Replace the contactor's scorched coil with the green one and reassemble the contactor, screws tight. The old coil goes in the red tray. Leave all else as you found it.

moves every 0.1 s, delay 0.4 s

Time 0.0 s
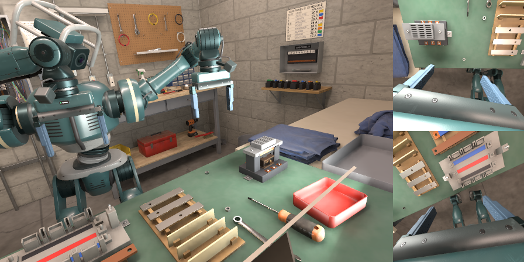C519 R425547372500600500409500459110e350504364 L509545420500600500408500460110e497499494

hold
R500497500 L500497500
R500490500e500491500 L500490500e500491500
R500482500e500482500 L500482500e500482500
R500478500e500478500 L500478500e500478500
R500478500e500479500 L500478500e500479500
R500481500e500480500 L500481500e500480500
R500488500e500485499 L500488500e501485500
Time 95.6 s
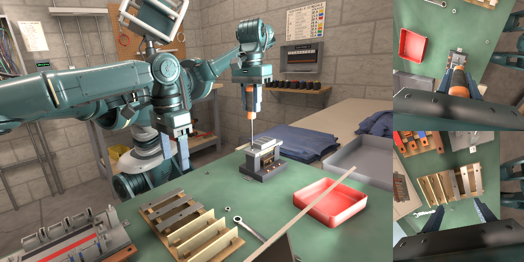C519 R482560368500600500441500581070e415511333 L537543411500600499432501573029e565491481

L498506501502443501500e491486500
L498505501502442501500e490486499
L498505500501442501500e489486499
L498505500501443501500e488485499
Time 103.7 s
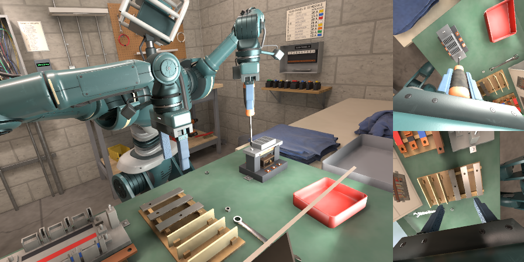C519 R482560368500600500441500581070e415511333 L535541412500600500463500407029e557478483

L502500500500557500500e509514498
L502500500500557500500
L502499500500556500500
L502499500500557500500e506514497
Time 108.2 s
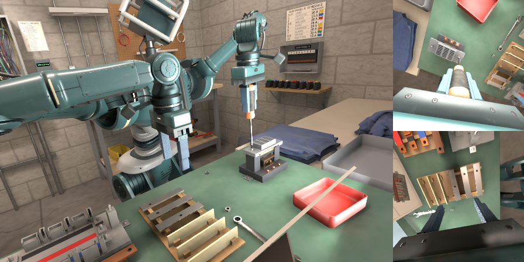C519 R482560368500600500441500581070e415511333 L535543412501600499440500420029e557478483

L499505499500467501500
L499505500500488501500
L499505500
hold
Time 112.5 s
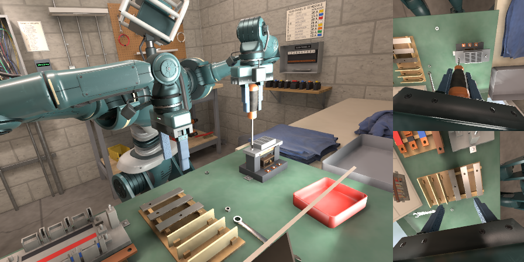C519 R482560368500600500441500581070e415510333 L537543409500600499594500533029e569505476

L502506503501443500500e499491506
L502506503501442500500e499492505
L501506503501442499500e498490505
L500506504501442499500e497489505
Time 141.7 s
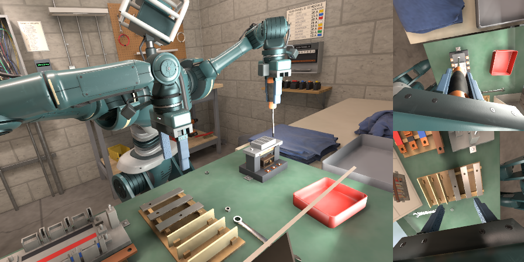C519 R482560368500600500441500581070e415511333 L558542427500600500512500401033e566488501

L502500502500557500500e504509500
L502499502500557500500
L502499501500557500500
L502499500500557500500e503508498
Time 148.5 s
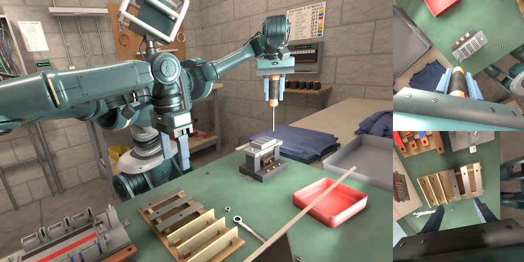C519 R482560368500600500441500581070e415511333 L559540429500600500412500547033e571498502

L500499498499556500500e502507497
L500499498500556500500
L499498498500557500500
L498499498500557500500e500501498
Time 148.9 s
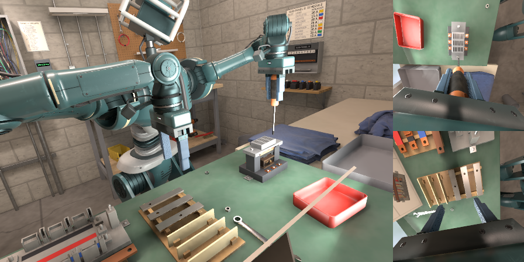C519 R482560368500600500441500581070e415510333 L560540428500600500480500598033e572502500

L498499499499553500500e498494501
L498499500499533500500
L499500500500511500500
hold
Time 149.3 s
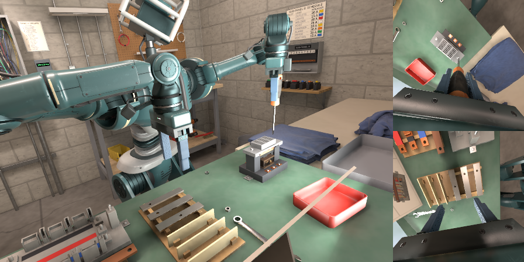C519 R482560368500600500441500581070e415511333 L559540427500600500562500579033e573504499

hold
L501508498500500500500
L502515497500501500500
L502514498
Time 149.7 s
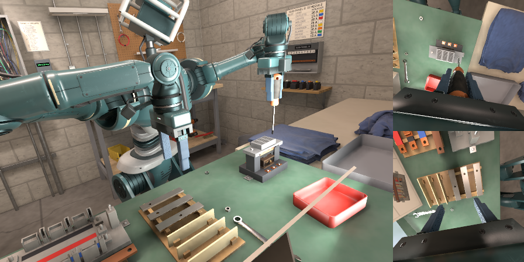C519 R482560368500600500441500581070e415511333 L559540427500600500582500558033e572503499

L501509500500496500500
L501506501500476500500e499496501
L502506501501454500500e498492503
L502506502501444500500
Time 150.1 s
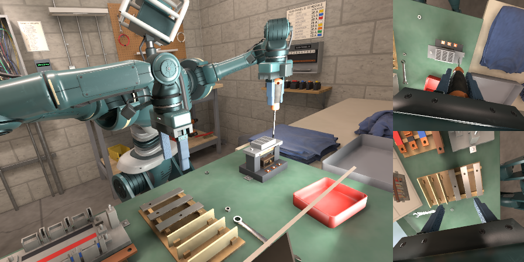C519 R482560368500600500441500581070e415511333 L560544426500600500582500557033e573506498

L501506503500442500500
L501506503500442500500e499496505
L501505502501443500500e498492504
L500505502501443500500e497491502
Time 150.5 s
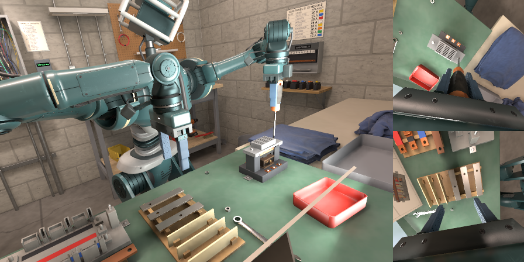C519 R482560368500600500441500581070e415511333 L560544426500600500548500588033e572503499

L499505502501442500500e498494503
L499505502501442500500e498494503
L499505502500442500500e497492503
L498505502500442500500e496490503
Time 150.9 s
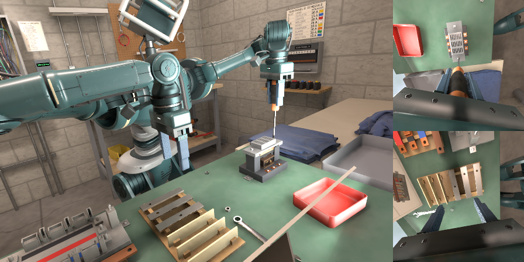C519 R482560368500600500441500581070e415511333 L560544427500600500454500589033e571499501

L498505501501442501500e496491501
L498505500501443501500e497492500
L498505500501442501500e496491500
L498505499500442501500e496491499
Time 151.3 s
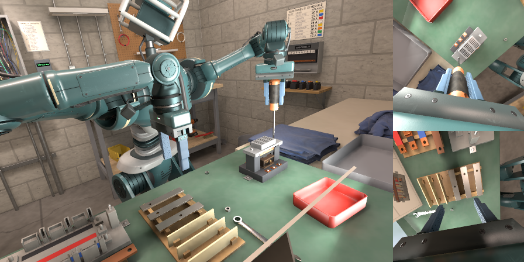C519 R482560368500600500441500581070e415511333 L559544428501600499402501521033e570495503

L498505499500442501500e495491499
L498505498500442501500e495490498
L499505497500442501500e495490497
L499505497500443501500e494489497
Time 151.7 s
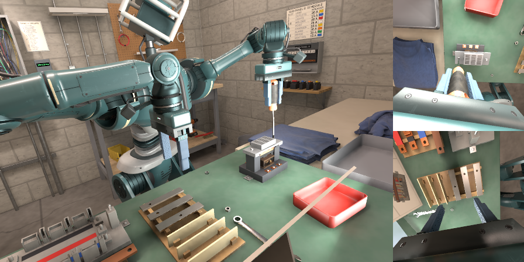C519 R482560368500600500441500581070e415511333 L558544428500600500415500448033e568492503

L500505497500443501500e493489498
L500505497500442501500e493489498
L501505498499446501500e494490498
L501505499499466500500
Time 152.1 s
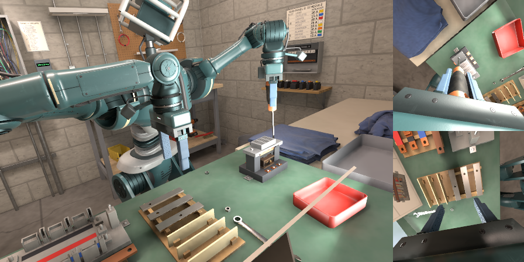C519 R482560368500600500441500581070e415510333 L558544427501600500485500401033e566487502

hold
hold
hold
L500498499
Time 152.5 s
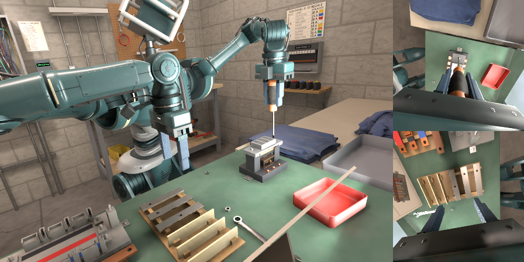C519 R482560368500600500441500581070e415511333 L558544426500600500560500420033e562481501

L500492500500503501500
L499491501500524501500
L499496502499546500500
L500499502500554500500e507511503
L500499503500556500500
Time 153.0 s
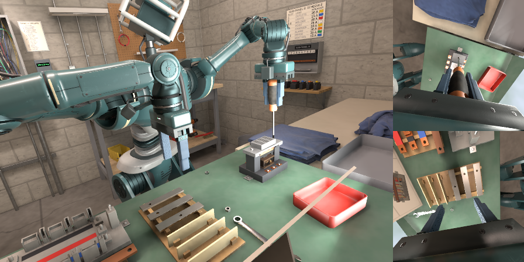C519 R482560368500600500441500581070e415511333 L558543426500600500562500422033e562480501

L499499503500557500500
L500499503500557500500e506511501
L501499502500557500500
L501499502500557500500e505510501
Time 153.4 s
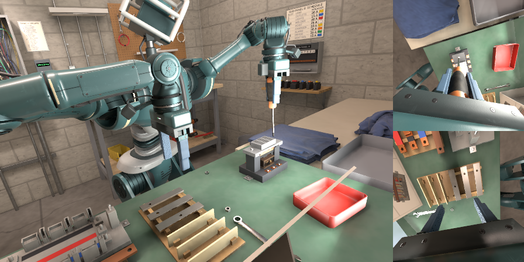C519 R482560368500600500441500581070e415511333 L558541427500600500490500401033e565486502

L502499502500557500500
L502499501500557500500
L502499501500556500500e504509499
L502499500500557500500
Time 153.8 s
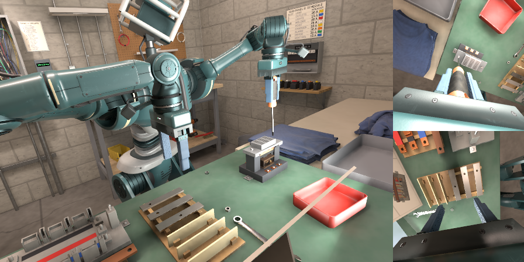C519 R482560368500600500441500581070e415511333 L558541428500600500417500444033e568491503

L502499500500557500500
L502500499500557500500e503508498
L502499499500557500500
L501498499500557500500
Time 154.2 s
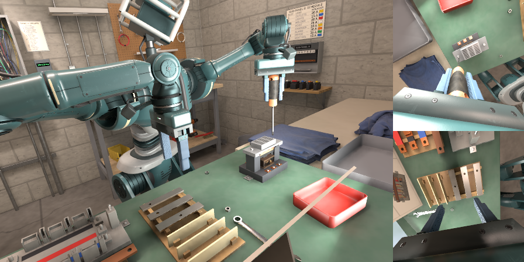C519 R482560368500600500441500581070e415511333 L559540429500600500401500517033e569494503

L500499498499557500500e503508498
L500499498499557500500
L500499498500557500500e502506496
L499499498500557500500
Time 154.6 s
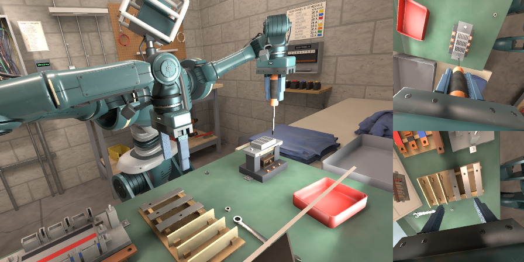C519 R482560368500600500441500581070e415511333 L559540428500600500459499591033e571500501

L498499498500556500500
L498499499500553500500e501505496
L499500499500533500500
L500500500500511500500
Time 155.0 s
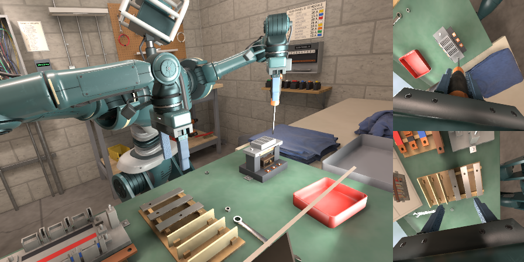C519 R482560368500600500441500581070e415510333 L559540427500600500544500590033e572503499

L500500500
hold
L500501499
L501507498499500500500
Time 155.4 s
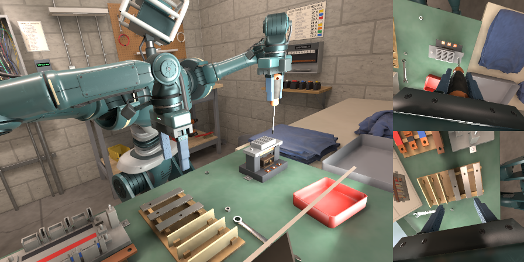C519 R482560368500600500441500581070e415511333 L559539427500600500582500557033e573504498

L502514496
L502514497
L500510499500496500500
L501505501500476500500
L502505501500454500500e499496504
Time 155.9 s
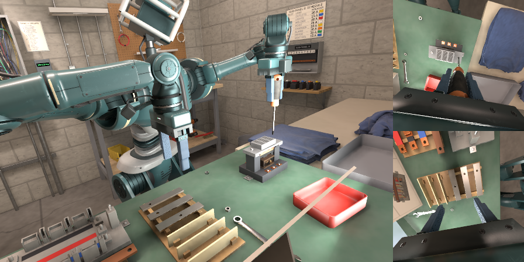C519 R482560368500600500441500581070e415511333 L559541426500600500582500557033e573505498

L502505502500444501500e498492505
L502505502500443500500
L501505502500442500500
L501505502500442500500e499495505
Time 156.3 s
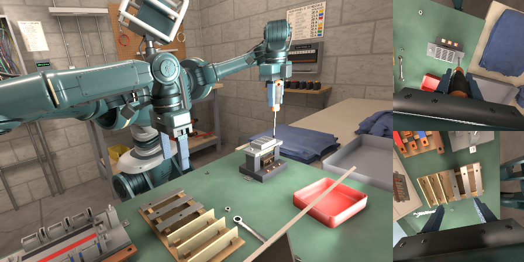C519 R482560368501600500441500581070e415511333 L560544426501600500572500569033e573507498

L500505502500442500500e498493505
L500505502500442500500e498493505
L499505502500443500500e498493504
L499505502500442500500e498494503
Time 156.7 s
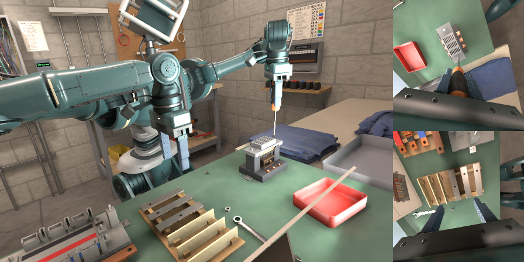C519 R482560368500600500441500581070e415511333 L560544427500600500484500599033e572502500

L498505501500442500500e497493502
L498505501501442500500e497492502
L498505500501443500500e497491501
L498505500500443500500e496491501
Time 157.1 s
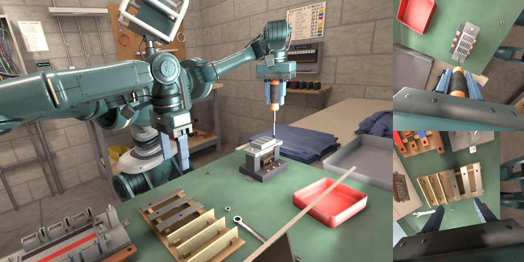C519 R482560368500600500441500581070e415511333 L559544428500600500414500552033e571499502

L498505499500442500500e496491500
L499505499501442500500e496491499
L499505498501442501500e496490499
L499505498500442501500e495490499
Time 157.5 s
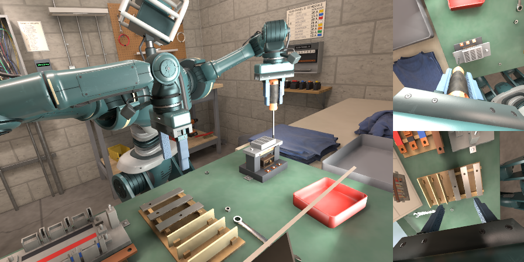C519 R482560368500600500441500581070e415511333 L558544428500600500405500468033e569494502

L499504498500442500500e495490499
L500504498500442500500e495490498
L501504498500442501500e494489498
L501504498500447501500e494490498
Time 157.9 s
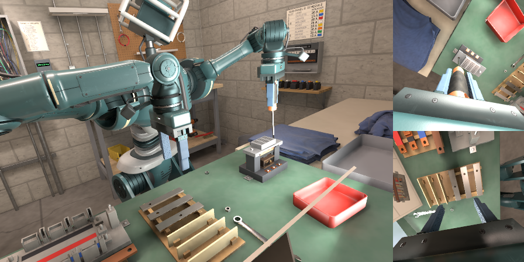C519 R482560368500600500441500581070e415511333 L558544427500600500464500407033e567489502

L500504499500467500500
L500504500500487500500
L500504500
hold
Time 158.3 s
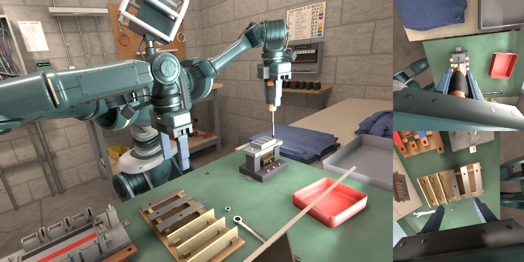C519 R482560368500600500441500581070e415510333 L558544426500600500539500408033e565486501

L500503500500500501500
L500498500
L500492500500504501500
L499491501500524501500
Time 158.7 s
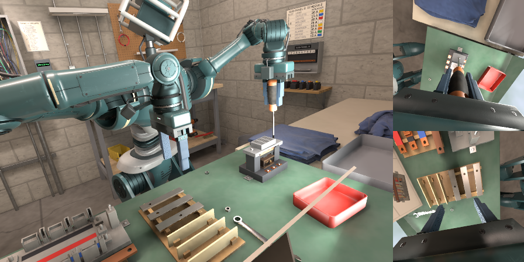C519 R482560368500600500441500581070e415511333 L558544426500600500564500423033e564484501

L499495503500546500500e505508502
L500499503500555500500e506510502
L500499503500556500500
L500499503500556500500
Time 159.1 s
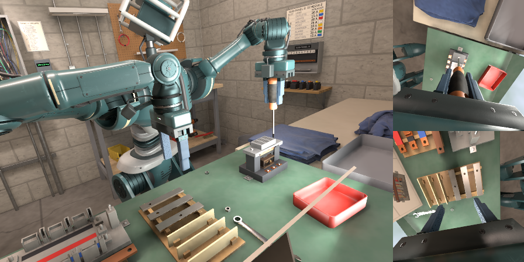C519 R482560368500600500441500581070e415511333 L558542426499600500551500414033e564484501

L500499503500557500500e505510502
L501499503500557500500
L501499502500557500500
L502500501500557500500e504509500
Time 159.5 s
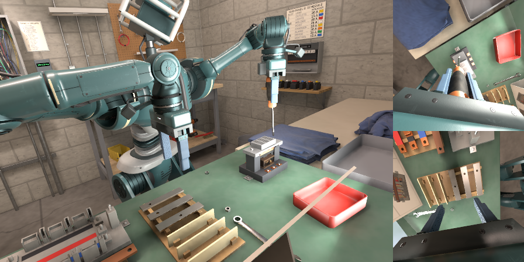C519 R482560368500600500441500581070e415510333 L558541428500600500469500405033e567490502

L503499501500556500500
L503498501500557500500
L502499500500557500500e503508498
L502500499500557500500
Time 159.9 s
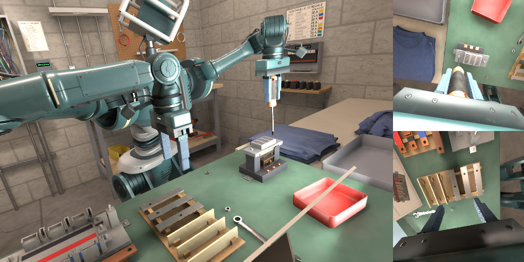C519 R482560368500600500441500581070e415511333 L558541429500600500407500463033e569494502

L501499499500557500500
L501499499500556500500e502506497
L501499498500557500500
L501499498499557500500
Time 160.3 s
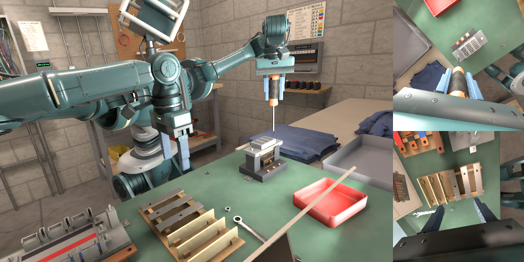C519 R482560368500600500441500581070e415511333 L559540429500600500412500548033e571498502

L500499498499557500500
L500499498500556500500e501504496
L498499498500557500500
L498499498500557500500e499497497
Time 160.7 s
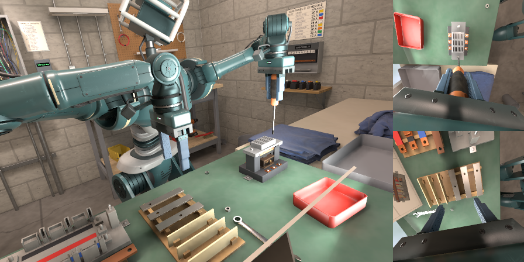C519 R482560368500600500441500581070e415511333 L560540428500600500470500595033e572501501

L498499499500553500500
L498498499500533500500
L499500500500511500500
Le499496502
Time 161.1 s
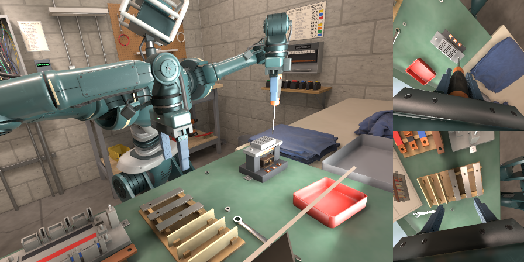C519 R482560368500600500441500581070e415511333 L559540427500600500562500578033e572504499

hold
hold
L502508497
L504515496
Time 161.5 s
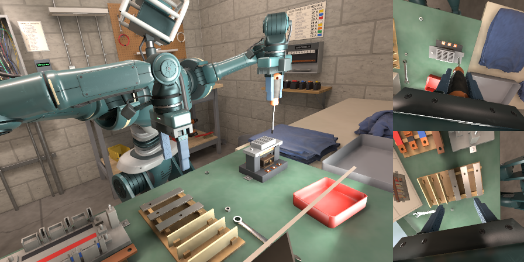C519 R482560368500600500441500581070e415511333 L559539427500600500582500557033e572504499

L503515497
L501509499500496500500
L501505501500477500500
L502505501500457500500
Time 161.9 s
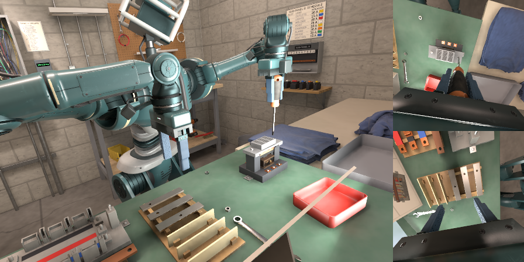C519 R482560368500600500441500581070e415511333 L560543426500600500582500557033e573505498

L502505502500447500500e499495506
L502505502500446500500e498492506
L501505503500446500500e498493505
L501505503500445500500e498494505
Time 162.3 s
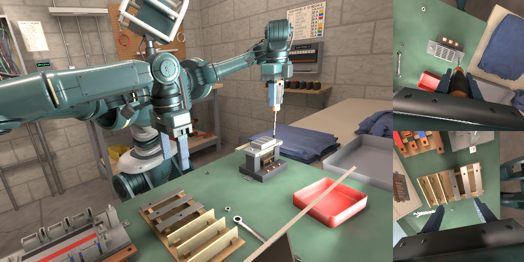C519 R482560368500600500441500581070e415511333 L560544426500600500559500581033e573505499

L500505503500445500500e498494504
L500505502501445500500e498494503
L499505502501445500500e498493502
L499505502501446499500e498493503
